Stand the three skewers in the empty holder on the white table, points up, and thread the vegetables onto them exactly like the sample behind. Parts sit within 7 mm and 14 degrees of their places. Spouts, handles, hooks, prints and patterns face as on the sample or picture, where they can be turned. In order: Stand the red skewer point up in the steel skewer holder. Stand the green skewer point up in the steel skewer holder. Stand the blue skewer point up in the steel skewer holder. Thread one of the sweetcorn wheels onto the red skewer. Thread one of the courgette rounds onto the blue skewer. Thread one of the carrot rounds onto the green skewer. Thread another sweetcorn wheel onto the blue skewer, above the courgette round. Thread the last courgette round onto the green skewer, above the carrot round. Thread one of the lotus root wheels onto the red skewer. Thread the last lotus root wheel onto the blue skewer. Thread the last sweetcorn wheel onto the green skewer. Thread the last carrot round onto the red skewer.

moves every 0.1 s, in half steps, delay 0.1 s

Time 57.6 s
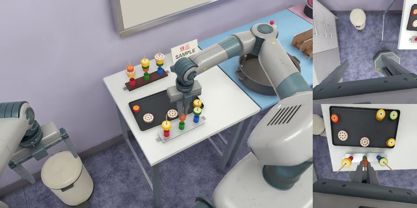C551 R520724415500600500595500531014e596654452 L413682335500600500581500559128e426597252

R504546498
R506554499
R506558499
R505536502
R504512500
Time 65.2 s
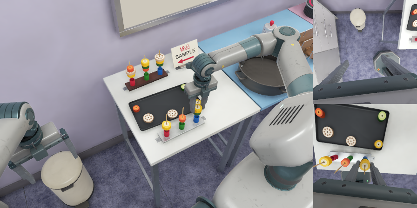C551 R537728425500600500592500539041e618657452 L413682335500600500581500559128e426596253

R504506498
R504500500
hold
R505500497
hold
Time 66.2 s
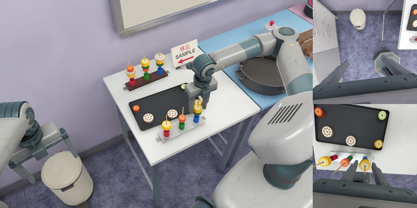C551 R537728425500600500592500539055e618658452 L413682335500600500581500559128e426596252

hold
R496496515
R484490545
R475488581
R471494605
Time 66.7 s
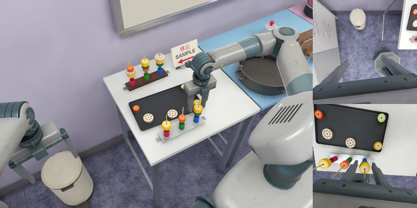C551 R536728429500600500592500540055e618658452 L413682335500600500581500559128e426596252

R475504619500500500496e489498501
R479512623
R482518624
R486526622
R487536621
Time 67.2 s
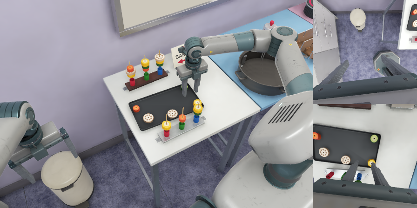C551 R531729453500600499592500539051e616658452 L413682335500600500581500559128e426596252

R486544620
R488552608
R488558590
R493550563
R497532535
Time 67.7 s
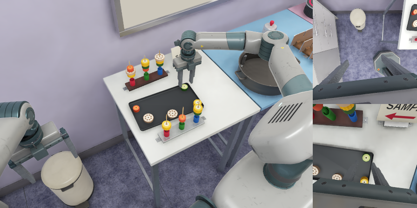C551 R528739476500600499592500539051e610663453 L413682335500600500581500559128e426596252

hold
hold
R502500499
hold
R502504499500500500495
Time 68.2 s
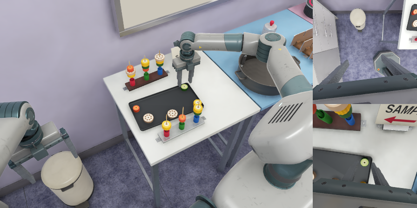C551 R528742479500600500592500540051e608665452 L413682335500600500581500559128e426596252

R501520497
R503536496
R504538498
R501528497
R488514493
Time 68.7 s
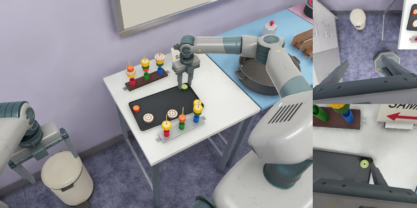C551 R528748479500600500592500539046e608667452 L413682335500600500581500559128e426596252

R475504485
R471500485
R477500489
R491508495
R502514499
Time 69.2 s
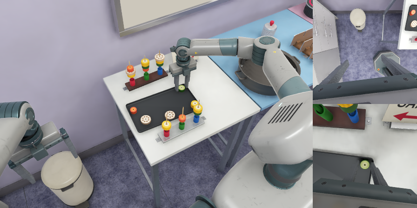C551 R523749477500600500592500540046e604668452 L413682335500600500581500559128e426596252

R506516499
R506514499498500501487
R506514499498500501500
hold
hold
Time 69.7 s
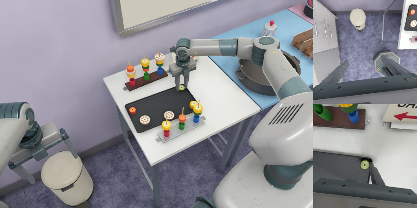C551 R523749477501600501592499539036e604669452 L413682335500600500581500559128e426596252

R504508498
R503476496499500503496e505484502
R502438495e504462505
R502396486e513444505
R501370471
R501368451
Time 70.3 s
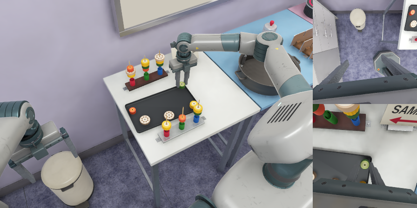C551 R523739476499600500592500539035e605664452 L413682335500600500581500559128e426596252

R498376432
R498392412
R497408397
R497426384
R497440373
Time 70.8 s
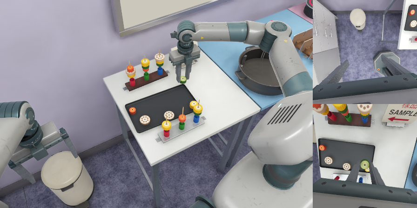C551 R522715460499600501592500540035e608652453 L413682335500600500581500559128e426596252

R496456367
R496466362
R495478360
R495486360e454480496
R496492371
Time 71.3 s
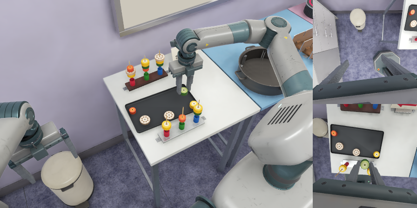C551 R521707432499600501592500539035e605647452 L413682335500600500581500559128e426596252

R496496386
R499500425
hold
R501500488
hold
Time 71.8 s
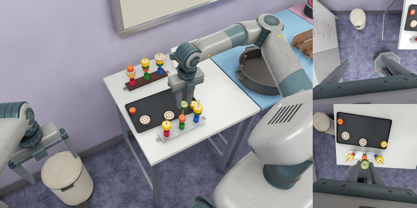C551 R520707415500600500592500540035e597644451 L413682335500600500581500559128e426596252

hold
hold
R501508497
R499522498
R499544498
R500566500
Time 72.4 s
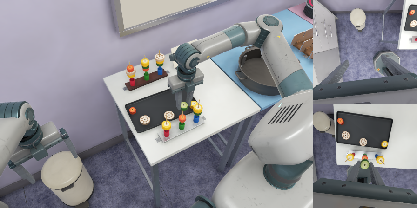C551 R520708415500600500592500539035e597645451 L413682335500600500581500559128e426596252

R503588501
R504598503
R504588503
R503570501
hold
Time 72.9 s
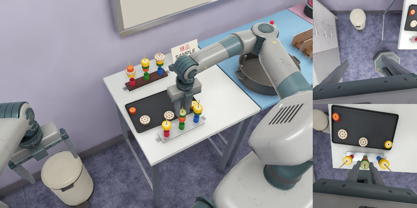C551 R519722415500600500592500540036e596653452 L413682335500600500581500559128e426596253

R504522500
hold
hold
R503516501
R503520501
R503516501
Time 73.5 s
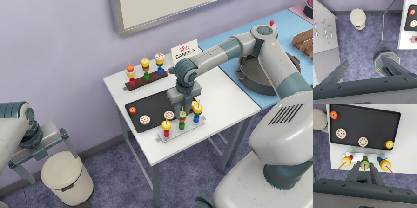C551 R519725415499600500592501540036e596656452 L413682335500600500581500559128e426596252

R502506499
hold
hold
hold
R504504500500500500500
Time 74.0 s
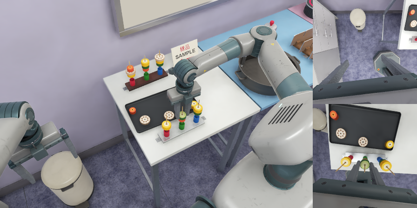C551 R519726415500600500592500539036e596656452 L413682335500600500581500559128e426596253

hold
hold
R504504500500500500514
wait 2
R502498499
R491496518e496494500
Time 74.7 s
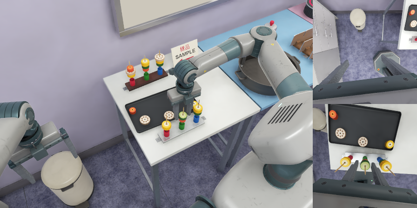C551 R520726415500600500592500539050e596656452 L413682335500600500581500559128e426596252

R473490551e490490498
R444490573e469492495
R415498576e440502491
R388510554500500500512e407506482
R372522524
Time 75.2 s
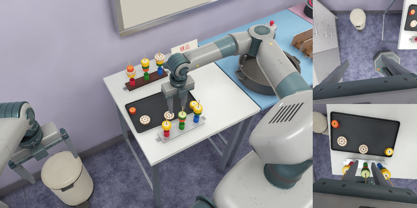C551 R512726425500600500592500539050e592655452 L413682335500600500581500559128e426596252

R369538499
R371552486
R385564487
R404574493
R433564499
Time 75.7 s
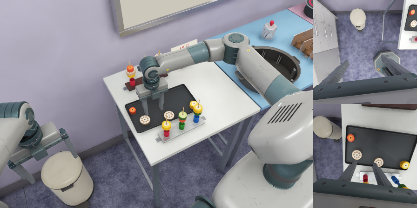C551 R488732427501600499592499539062e568660445 L413682335500600500581500559128e426595252

R465542501
hold
hold
hold
hold
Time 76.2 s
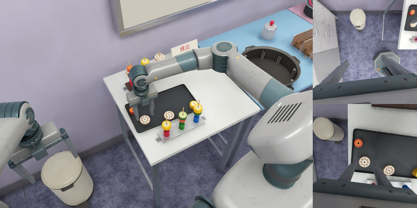C551 R477742427500600500592500539062e560665441 L413682335500600500581500559128e426595252

hold
hold
hold
hold
hold
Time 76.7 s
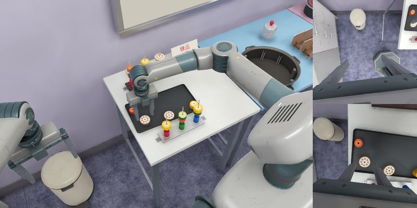C551 R477742427500600500592500539062e560665441 L413682335500600500581500559128e426595252

hold
hold
hold
hold
hold
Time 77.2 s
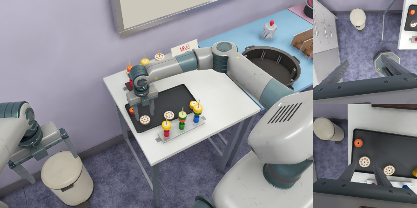C551 R477742427500600500592500539062e560665441 L413682335500600500581500559128e426595252

hold
R502520499
R502540499
R504552498
R503544501
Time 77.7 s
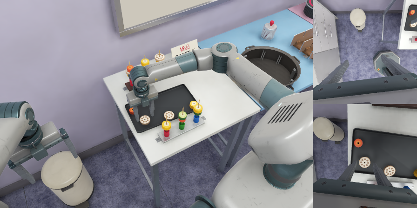C551 R477745427500600500592500540062e560667441 L413682335500600500581500559128e426595252

R503526501
hold
hold
R504500498501500502460
R504500498501500502460
